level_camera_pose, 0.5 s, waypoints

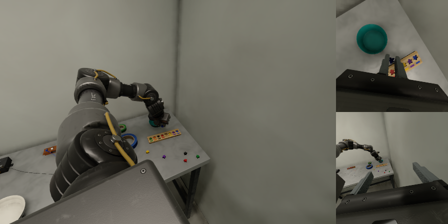R 357 229 39, -23 20 95, 96 -9 26, 110. L -33 617 697, 15 90 40, 94 0 -35, 16. Camera 675, 0 60 80, 100 0 0
R589557260477520595596491526110 L492654424515590540594500465016

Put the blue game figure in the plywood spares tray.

L507657423499590543600500502014
